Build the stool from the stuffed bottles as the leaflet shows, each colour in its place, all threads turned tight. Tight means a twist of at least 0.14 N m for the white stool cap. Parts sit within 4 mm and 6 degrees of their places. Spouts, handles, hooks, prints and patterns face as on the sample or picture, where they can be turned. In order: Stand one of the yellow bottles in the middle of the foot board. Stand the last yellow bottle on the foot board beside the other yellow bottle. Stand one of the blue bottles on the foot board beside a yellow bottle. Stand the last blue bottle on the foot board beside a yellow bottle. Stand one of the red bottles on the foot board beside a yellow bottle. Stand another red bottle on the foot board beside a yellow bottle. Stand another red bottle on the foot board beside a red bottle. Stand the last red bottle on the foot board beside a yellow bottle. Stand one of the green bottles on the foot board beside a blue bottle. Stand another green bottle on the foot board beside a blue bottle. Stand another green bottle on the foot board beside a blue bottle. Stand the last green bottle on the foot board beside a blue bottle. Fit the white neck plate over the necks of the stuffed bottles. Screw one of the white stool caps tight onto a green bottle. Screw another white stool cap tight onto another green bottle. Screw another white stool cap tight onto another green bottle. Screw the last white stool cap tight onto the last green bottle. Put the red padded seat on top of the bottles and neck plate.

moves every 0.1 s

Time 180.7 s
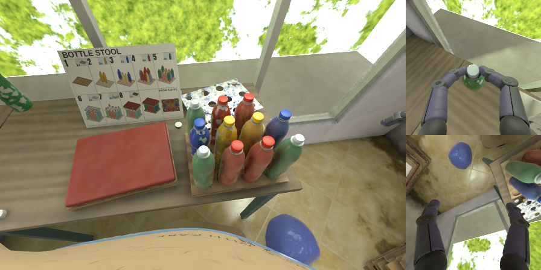C555 R610564294507599514410500543126t500426646i500574647e628494236 L321568374453564561579500561019t500518646i500482646e369523278 E507555

L536457495500508500500
L536457495500508500500
L536457495500508500500
L536458495500508500500
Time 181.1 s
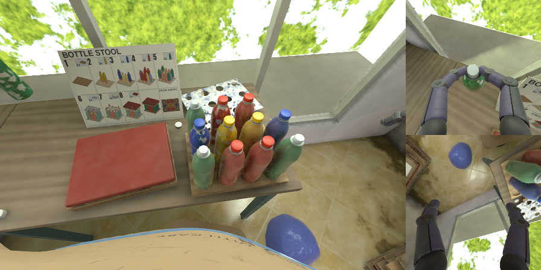C555 R610564294507599514410500543126t500426646i500574647e628494236 L336550372460564566586500551019t500518646i500482646e367517273 E507555

L537458495499508500500e508478500
L538457495499508500500e510475501
L539460494500508500500
L540467494500508499500
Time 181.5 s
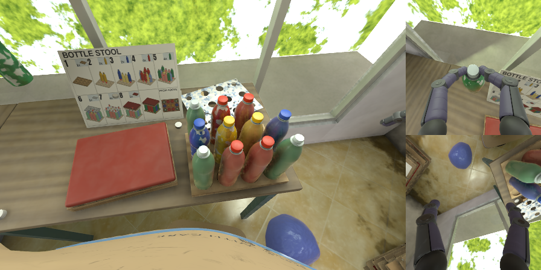C555 R610564294507599514410500543126t500426646i500574647e628494236 L352533370468564570591501541019t500518646i500482646e370509273 E507555

L543473494500509499500
L546481494500511500500
L549489494500512500500e505490499
L552494494499512500500e505489498
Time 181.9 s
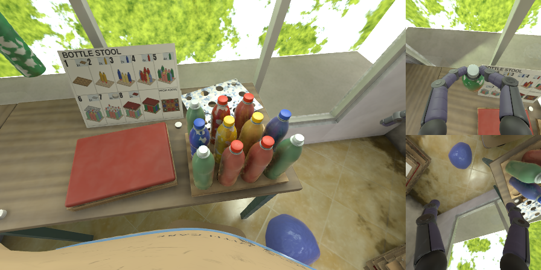C555 R610564294507599514410500543126t500426646i500574647e628494236 L372525368480563575597501526019t500518646i500482646e372504272 E507555

L553497493499512499500e505492500
L554498493500512499500e505494503
L554499493500512499500e506495505
L554499494500513500500e507493506
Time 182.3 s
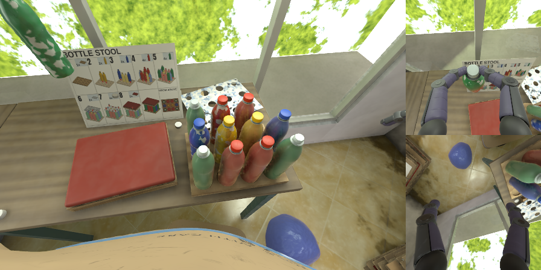C555 R610564294507599514410500543126t500426646i500574647e627494236 L395525365493564577600501509019t500518646i500482646e374501272 E507555

L553499494500513500500e509492507
L553499494499513499500e510491508
L554499493499513499500e512487506
L554498493500512499500e514486505
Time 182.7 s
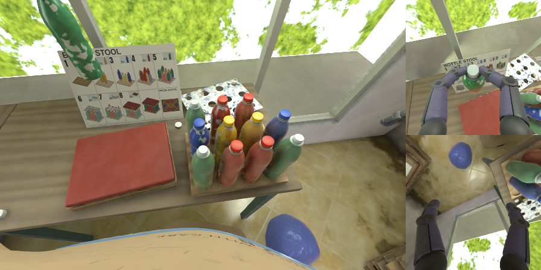C555 R610564294507599514410500543126t500426646i500574647e627494236 L419525363507564576599501490019t500518646i500482646e378496275 E507555

L553498493500512499500e515489508
L553499494500513500500e516490511
L553498494500513500500
L553498494500513499500
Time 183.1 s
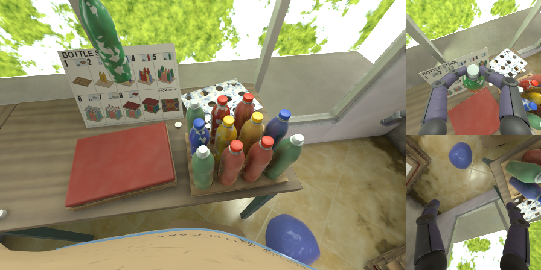C555 R610564294507599514410500543126t500426646i500574647e627494236 L442525360521564574596501472019t500518646i500482646e385491279 E507555

L552499494500513499500
L551499494500512499500
L551498494500512499500
L551498494500512500500e526492512
